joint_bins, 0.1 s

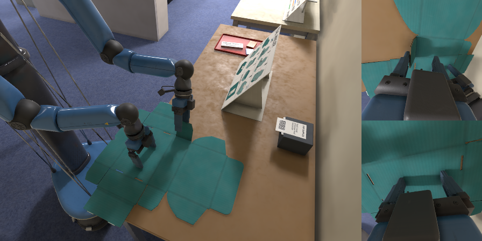R joints -26 11 82 -5 -85 27, 501 -28 817, 18 0 -98, -1 -100 0, 94. L joints -1 21 77 23 -89 -1, 593 123 877, 14 -39 -91, -7 -92 39, 60. Torso joints 736. Base. Camera 811 -390 1547, -26 60 -75, 92 40 0

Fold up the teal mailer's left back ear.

128 128 128 128 128 128 255 128 126 126 142 135 122 162 128 128 128 128
